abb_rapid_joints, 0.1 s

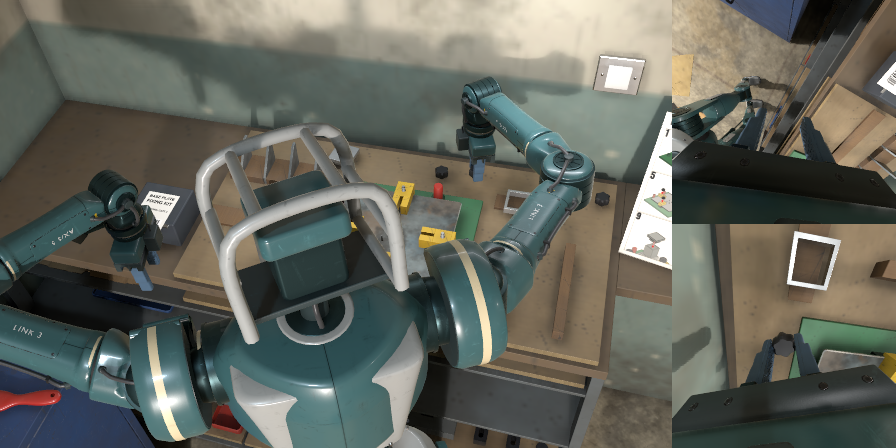R joints 82 52 -89 63 -92 82 110, 549 -424 89, 0 0 -100, -99 15 0, 29. L joints 129 63 -123 123 -74 84 129, 366 265 221, 0 0 -100, 96 -27 0, 48. Torso joints 492. Base. Camera -535 24 1280, 65 -8 -76, -22 -97 -9
T_ROB_R: MoveAbsJ [81.5,52.4,-89.1,63.3,-91.8,82.4,109.5], vmax, fine, tool0;
T_ROB_R: g_MoveTo 28.5;
T_ROB_L: MoveAbsJ [129.4,63.1,-122.8,123.4,-73.9,83.6,128.6], vmax, fine, tool0;
T_ROB_L: g_MoveTo 47.9;
Set_torso [491.6];
Set_base [0.0,0.0,0.0];

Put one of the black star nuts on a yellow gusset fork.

T_ROB_R: MoveAbsJ [81.8,52.2,-88.8,65.1,-92.1,83.1,92.6], vmax, fine, tool0;
T_ROB_R: g_MoveTo 0.3;
Set_base [0.0,0.1,0.0];
